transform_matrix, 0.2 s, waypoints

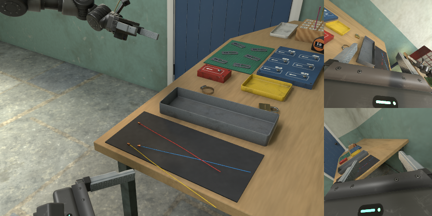R 390 -411 161, 98 15 -9, 13 -97 -19, 110. L 563 230 202, 57 -82 -7, -72 -54 42, 110. Camera 330 -739 556, 24 81 -54, 96 -29 -1
right matrix: 0.119 0.132 0.984 0.390 -0.174 -0.973 0.152 -0.411 0.977 -0.190 -0.093 0.161; gripper: 0.110
left matrix: 0.385 -0.723 0.573 0.563 0.193 -0.544 -0.816 0.230 0.903 0.425 -0.070 0.202; gripper: 0.110

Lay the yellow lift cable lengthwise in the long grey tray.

left gripper: 0.095
